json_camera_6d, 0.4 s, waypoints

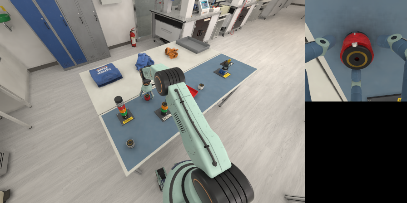R -49 -49 919, 0 62 78, -10 78 -62, 68, tips 0 -42 146, 36 21 146, -37 21 147. Base. Camera 730, 0 -62 -79
{"arm": {"position": [-0.049, -0.049, 0.919], "rotation": [0.995, 0.078, -0.066, -0.102, 0.780, -0.617], "gripper": 0.068, "thumb": [0.000, -0.042, 0.146], "index": [0.036, 0.021, 0.146], "middle": [-0.037, 0.021, 0.147]}, "base": [0.000, 0.000, 0.000]}

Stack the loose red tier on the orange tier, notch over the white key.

{"arm": {"position": [-0.049, -0.044, 0.926], "rotation": [0.995, 0.079, -0.065, -0.102, 0.782, -0.615], "gripper": 0.068, "thumb": [0.000, -0.042, 0.147], "index": [0.037, 0.021, 0.147], "middle": [-0.037, 0.021, 0.147]}, "base": [0.000, 0.000, 0.000]}
